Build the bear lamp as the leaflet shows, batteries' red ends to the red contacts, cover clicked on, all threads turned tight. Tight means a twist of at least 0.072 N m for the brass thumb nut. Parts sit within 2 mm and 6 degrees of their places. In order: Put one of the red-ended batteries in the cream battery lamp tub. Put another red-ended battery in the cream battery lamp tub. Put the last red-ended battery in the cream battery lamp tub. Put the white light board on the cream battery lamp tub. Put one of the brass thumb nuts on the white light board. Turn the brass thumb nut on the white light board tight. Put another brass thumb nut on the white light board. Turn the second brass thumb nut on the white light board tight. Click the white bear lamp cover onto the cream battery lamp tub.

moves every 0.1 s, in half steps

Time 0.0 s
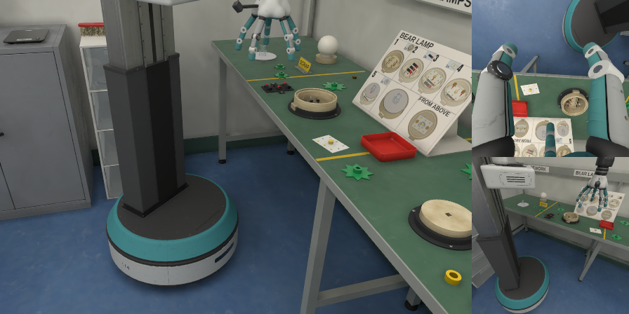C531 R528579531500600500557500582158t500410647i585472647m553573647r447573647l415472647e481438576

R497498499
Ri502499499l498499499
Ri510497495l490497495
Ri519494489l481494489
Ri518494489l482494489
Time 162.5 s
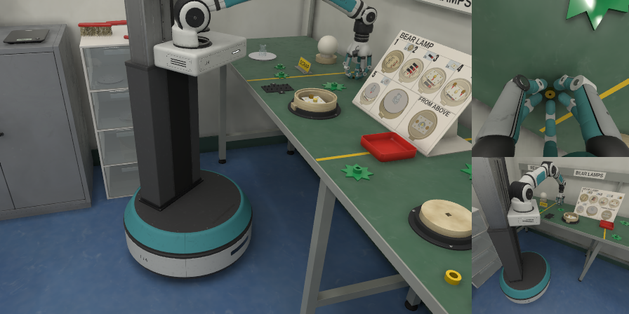C531 R636645669500600500483500599030t500477647i522493646m513518647r487519647l478493647e545545643

hold
hold
Rt500504500i498501500m498497500r502497500l504501500
Rt500507500i494502500m496495500r504494500l507502500
Rt500510500i491503500m494492500r506491500l510503500
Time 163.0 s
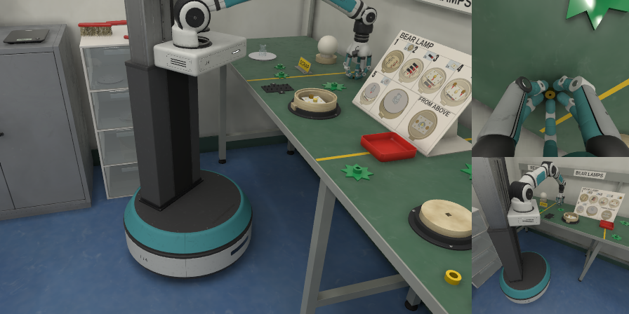C531 R636645669500600500484500599022t500482647i519494646m511515647r489516647l482494647e545545643

Rt500506500i490503501m497496500r503495500l506502500
Rt500506499i495501500m497495499r504495499l506502499
Rt500502499i499500499m498498499r502497499l503501499
Rt500505497i495501496m495493496r505493496l508503496
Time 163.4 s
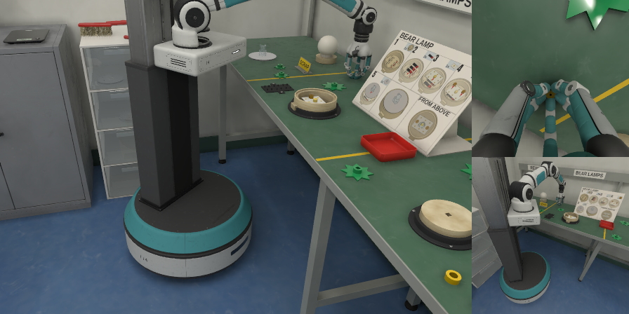C531 R636644669500600500484500599015t500486647i514496647m509513647r491513648l485495648e545545643

Rt500509495i489503493m492489493r508489492l513504492
Rt500511494i486504492m490487491r509487491l515505491
Ri487504492m490488491
hold
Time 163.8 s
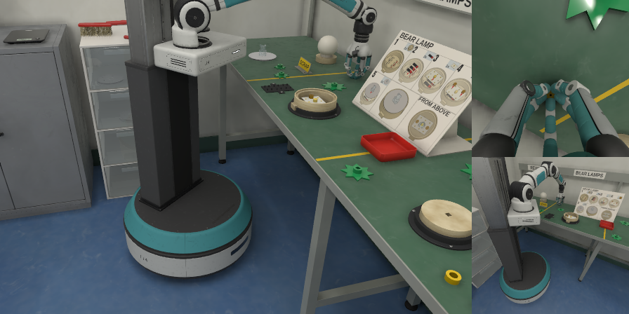C531 R636645669500600500484500599012t500487647i513496646m509511647r492512647l487495647e545545643

Rl513506492
Ri488503493m490489492
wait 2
R497476499
R496450498
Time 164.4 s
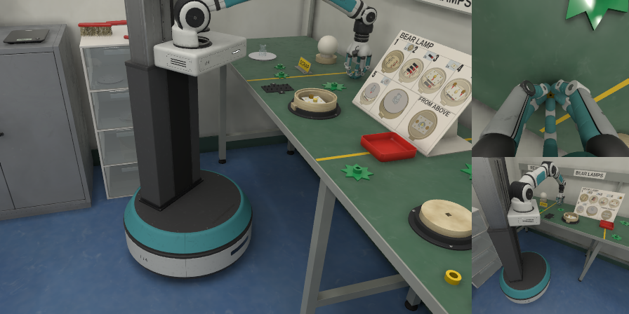C531 R636643669500600500484500599012t500487647i513496646m509511647r492512647l487495647e544544643

R493420493501500497500
R486404483501502497500
R478420467503502491500
R469454454505504482500
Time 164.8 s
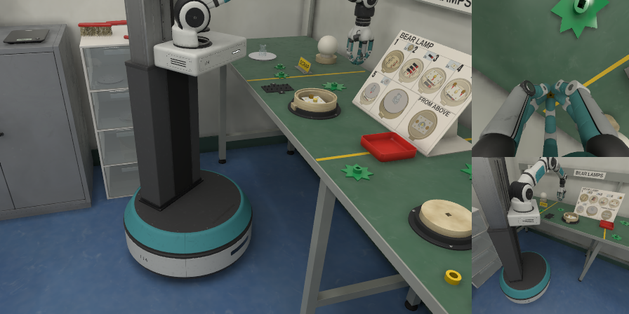C531 R634626666504600501485500599012t500487647i513496646m509511647r492512647l487495647e538530640

R463472445505506479500
R460478440505506475500
R455488434504506471500
R452494429505506468500
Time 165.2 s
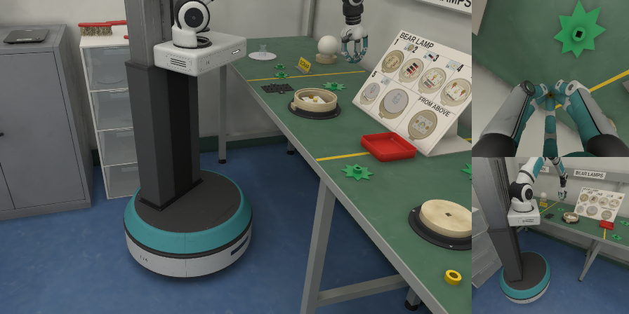C531 R627622653522597504489498599012t500487647i513496646m509511647r492512647l487495647e525511632

R446498421504508471500m489490491l513507491
R438498405500512483500
R432498394499514496500
R431500392498516501500
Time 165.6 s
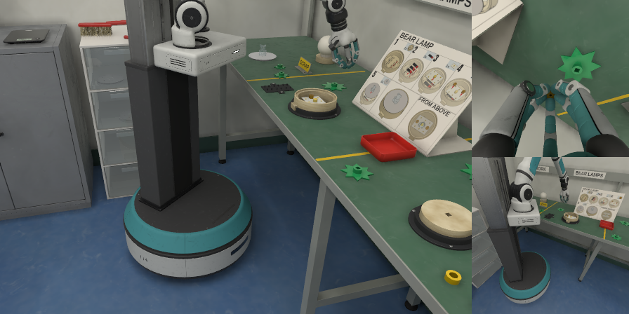C531 R615622633536593503496498600012t500487647i513496646m509512646r492512647l487495646e512500624

R431500392498518504500
R431498392498518504500
R432498389496518505500
R432498389498520508500
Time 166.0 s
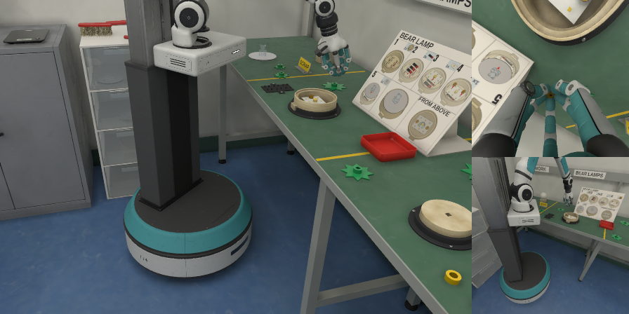C531 R600622610534594498510499600012t500487647i513496646m509512646r492512647l487495646e504495617

R433498391501520519500
R436496391504522534500
R440500393508522543500
R443504398508522540500
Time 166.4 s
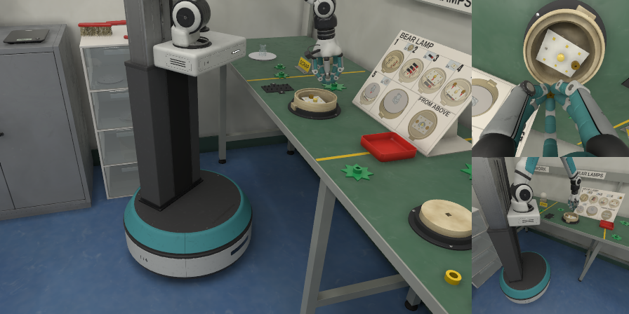C531 R586622587513599497525499597012t500487647i513496646m509512646r492512647l487495646e502495609

R454512418507518529500
R473524453503510515500
R489526483
R496516498
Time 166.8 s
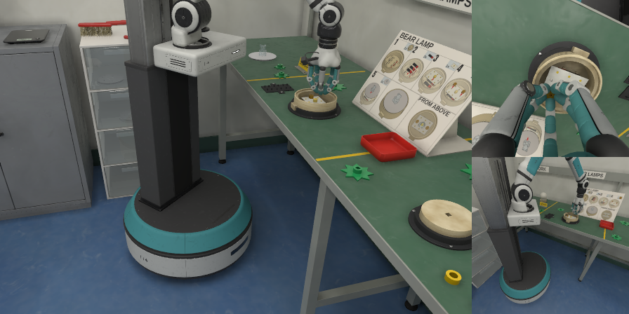C531 R579627575500600500533500594012t500487647i513496646m509512646r492512647l487495646e507498604

hold
Ri489502494m489490492r509487491l513507492
hold
hold
R497514499
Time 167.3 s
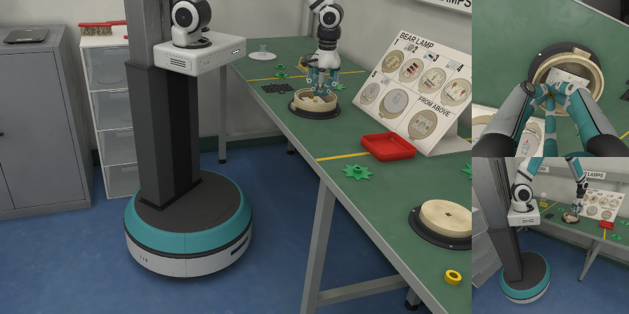C531 R579628575500600500533500594012t500487647i513496646m509512646r492512647l487496647e507498603

R497528499
R497532499
R498528501502500499500
R497516502
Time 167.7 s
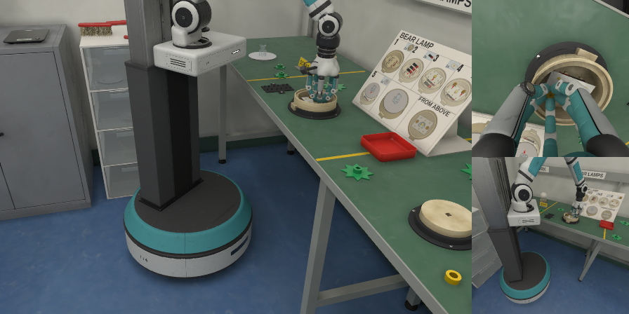C531 R579635576500600500533500594012t500487647i513496646m509512646r492512647l486496647e511501602

R496506501
hold
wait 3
R497500499
R497502499
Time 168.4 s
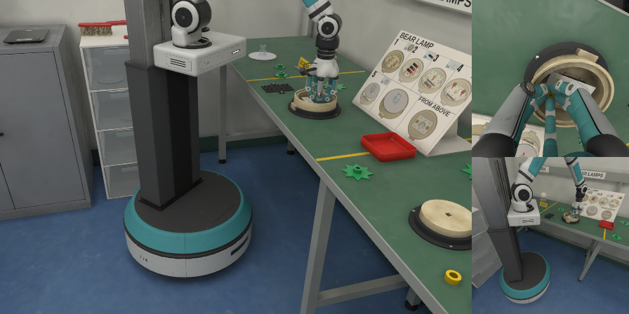C531 R579635576500600500533500594012t500487647i513496646m509512646r492512647l487496647e511501602

R497504499
R497504499
R497504499
hold
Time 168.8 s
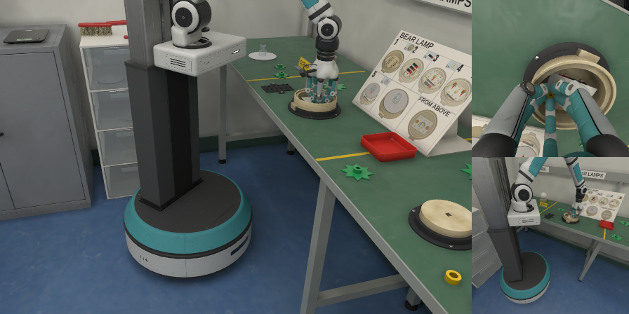C531 R579637576500600500533500594012t500487647i513496646m509512646r492512647l487496647e512502601

hold
Rt500508495i492501495m491493494r507490493l510506494
Rt500503499i497500499m497497498r503497498l503502498
Rt500499500i501500500m501500500r500501500l499500500
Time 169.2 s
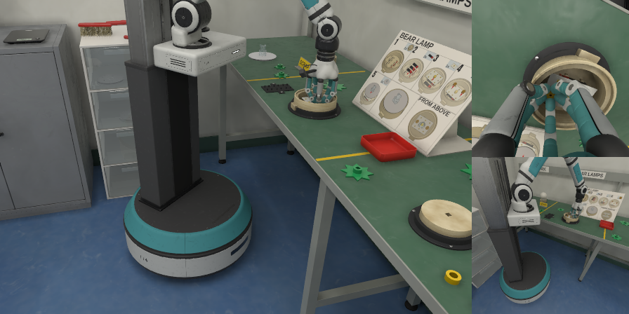C531 R579637576500600500533500594013t500487646i513496646m509512647r491512647l486496647e512502601

hold
Rt500499500m500501500r499500500
Rt500499500i501500500l499499500
Rt500497499i503499499m501502499r498502499l497499499
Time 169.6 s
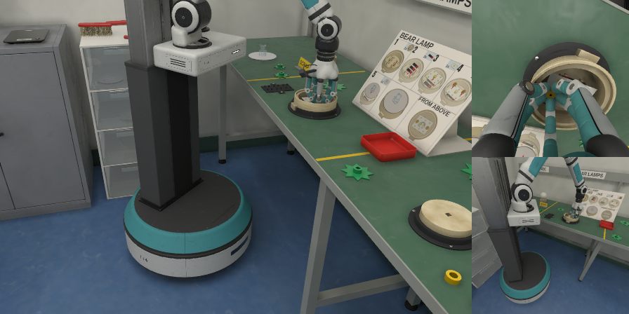C531 R579637576500600500533500594016t500485647i515496646m510513647r490514648l485495647e512502601

Rt500495500i505498500m502504499r497504499l494498500
Ri504498500l494498500
Ri502499501m501502500r498502500l493497501
Rt500498500
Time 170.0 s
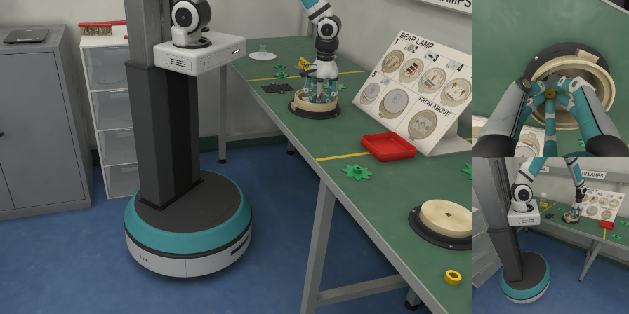C531 R579637576500600500533500594024t500481647i519494646m512517646r488517646l483495645e512502602

R499498498r500499500l493497502
R499496498t500498500l493497503
R499494498
R499492498
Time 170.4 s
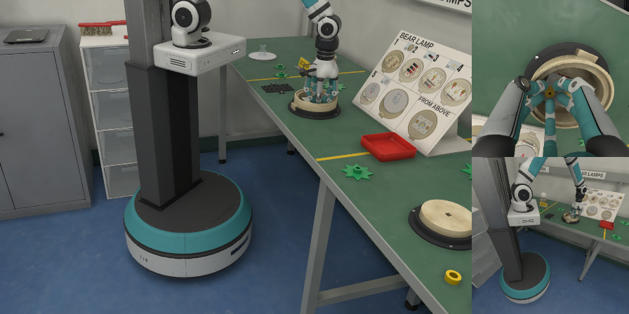C531 R579636576500600500533500594025t500480646i519494647m512517646r488516646l480494646e511501602

R500490500
R497490499l496498502
R497492499t500500501l501500500
R497496499t500503499i495501498m497496498r503496498l505502498
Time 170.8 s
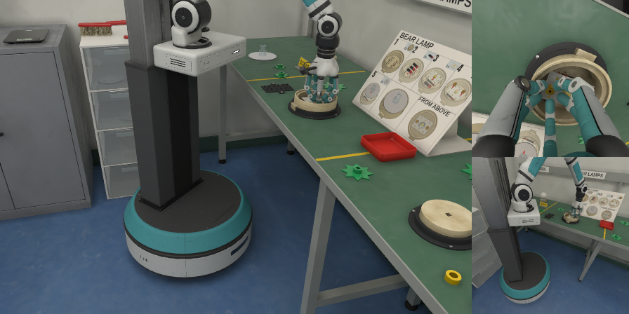C531 R579634576500600500533500594025t500479647i519494647m512517646r488516646l478493647e511501602

Rt500501500i500499500m500499500r501500500l504501499
Ri501499500m500500501r500501500
Rt500501501i500500501m501501501r500500501
R499498498t500504500i496501500m498497500r502497500l503501500
R501498497498492501500t500505500m497496500r502497500l504502500
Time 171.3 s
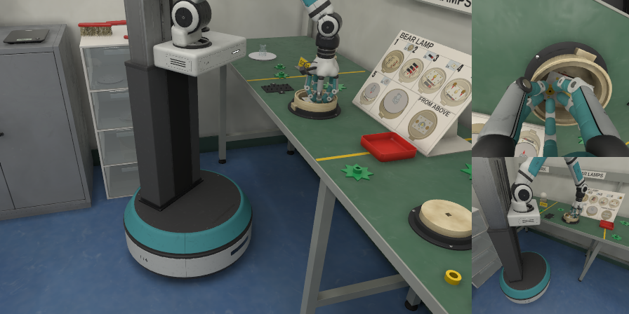C531 R579634576500600500533500594021t500482647i517494647m511515646r489515647l481494646e511501602

R499498498498456501500t500506500i495502500r503496500l504502500
R497498499500418500500i496502500m497496500r503496500l504502500
R497498499502398499500l505501500
R497498499500394500500t500505498i494502497m496494497r504495497l506502497
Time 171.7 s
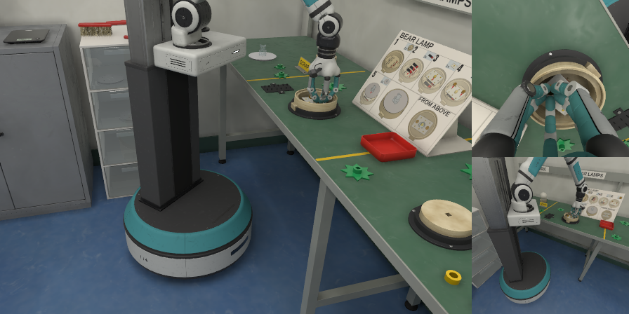C531 R580634576500600500483500599010t500487647i513496647m508511647r492510647l486496647e511501602

R497498499499394498500t500501500i499500500m499499500r501499500l503501500
R497498499500396500500l501500500
R497502499500414500500t500499500
R499508498500454500500
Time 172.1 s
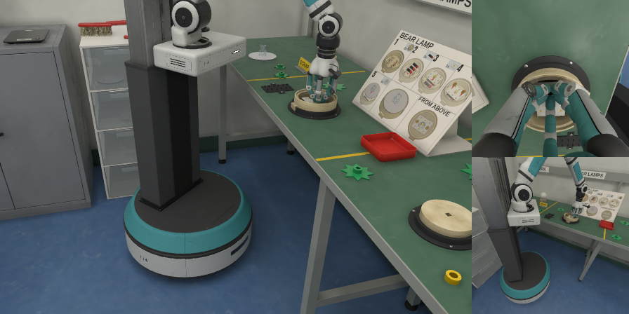C531 R579635575500600500422500562009t500488647i512496647m508510647r493510647l488496647e511501602

R497508499500506500500
R497506499500560500500
R499506498500594500500
R499506498499606498500r499500501
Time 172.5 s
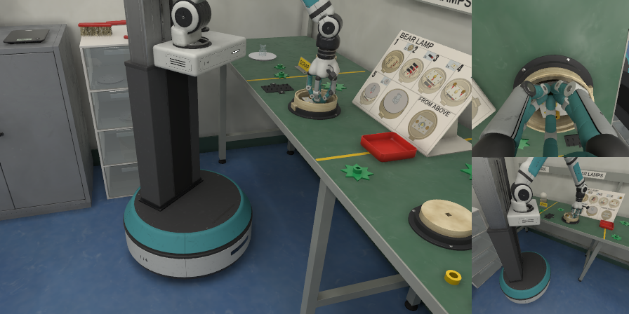C531 R580635576500600500445500584009t500487647i512496647m508510647r494510646l488496647e512501602

R499506498499608498500
R498506497500608500500r498500501
R498506497500608500500
R496506498500608500500i498500499r497500501
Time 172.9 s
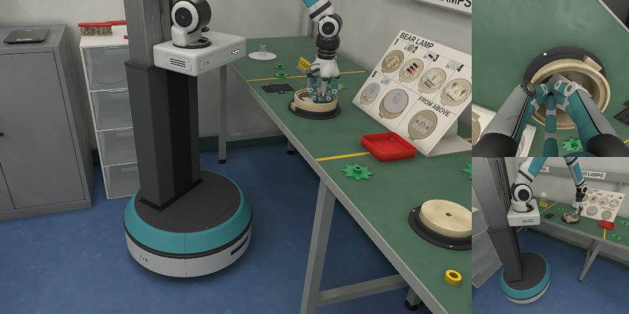C531 R580635576500600500519500598009t500488647i513496647m508510647r494510646l488496647e511501602

R496506498500608500500
R498506497500608500500i498501499r497500502
R499506498500608500500
R497506499500608500500r496500502
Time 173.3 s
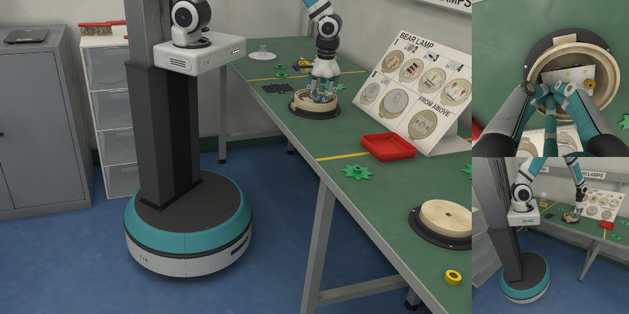C531 R580635576500600500583499556008t500487647i513496647m508510647r495509646l488496647e511501602

R496506498500608500500t500501500i497501499
R496506498500608500500
R496506498501608502500r495502503
R496506498501608502500i497501498r495502502
